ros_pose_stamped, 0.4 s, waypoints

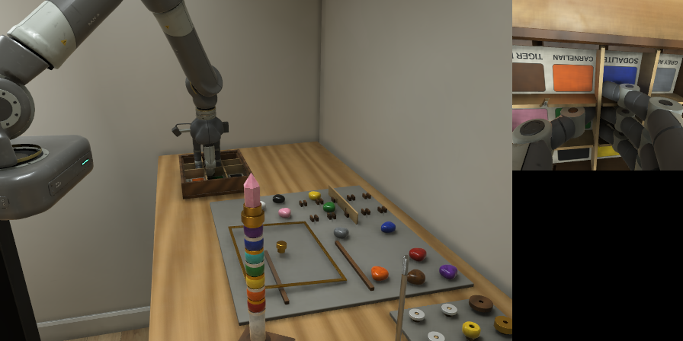R 371 492 39, -4 15 -99, -22 96 15, 2, tips 0 -14 175, 30 11 177, 0 11 177, -30 11 177. Base. Camera 555 -752 486, -3 94 -35, 100 2 -3
pose: {position: {x: 0.3713, y: 0.4916, z: 0.0392}, orientation: {x: 0.112, y: -0.991, z: -0.076, w: 0.011}}
gripper: {position: 0.0023}
thumb: {thumb_x: 0.0000, thumb_y: -0.0145, thumb_z: 0.1748}
index: {index_x: 0.0303, index_y: 0.0114, index_z: 0.1773}
middle: {middle_x: 0.0000, middle_y: 0.0112, middle_z: 0.1774}
ring: {ring_x: -0.0303, ring_y: 0.0110, ring_z: 0.1773}
base: {forward: 0.0000, left: 0.0000, turn_left: 0.000}

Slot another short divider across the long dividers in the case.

pose: {position: {x: 0.3712, y: 0.4917, z: 0.0436}, orientation: {x: 0.110, y: -0.991, z: -0.071, w: 0.012}}
gripper: {position: 0.0025}
thumb: {thumb_x: 0.0000, thumb_y: -0.0139, thumb_z: 0.1745}
index: {index_x: 0.0303, index_y: 0.0112, index_z: 0.1771}
middle: {middle_x: 0.0000, middle_y: 0.0108, middle_z: 0.1772}
ring: {ring_x: -0.0303, ring_y: 0.0107, ring_z: 0.1771}
base: {forward: 0.0005, left: 0.0000, turn_left: 0.001}
